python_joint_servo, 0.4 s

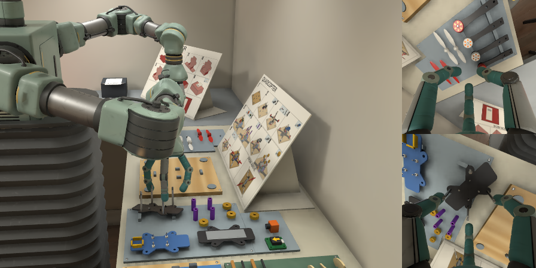R joints 80 33 -92 121 -147 126 143, 400 -166 51, 0 -23 -97, 15 96 -23, 88, tips 0 -58 147, 47 31 147, -37 21 146. L joints 102 58 -105 113 -117 100 -157, 447 303 130, 0 0 -100, -100 1 0, 34, tips 0 25 146, 22 -13 146, -22 -13 146. Torso joints 362. Base. Camera 364 -1097 572, 12 92 -37, 99 -12 2
right.servo_j([1.390, 0.569, -1.614, 2.108, -2.564, 2.201, 2.488])
right.gripper.move(0.088)
right.move_thumb(0.000, -0.058, 0.147)
right.move_index(0.047, 0.031, 0.147)
right.move_middle(-0.037, 0.021, 0.146)
left.servo_j([1.782, 1.007, -1.827, 1.974, -2.039, 1.751, -2.742])
left.gripper.move(0.034)
left.move_thumb(0.000, 0.025, 0.146)
left.move_index(0.022, -0.013, 0.146)
left.move_middle(-0.022, -0.013, 0.146)
torso.move(0.362)
base.move(0.000, 0.000, 0.000)

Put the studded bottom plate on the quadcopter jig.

right.servo_j([1.418, 0.572, -1.601, 2.118, -2.541, 2.222, 2.480])
right.gripper.move(0.073)
right.move_thumb(0.000, -0.051, 0.147)
right.move_index(0.040, 0.020, 0.147)
left.gripper.move(0.035)
left.move_index(0.022, -0.013, 0.147)
left.move_middle(-0.022, -0.012, 0.147)
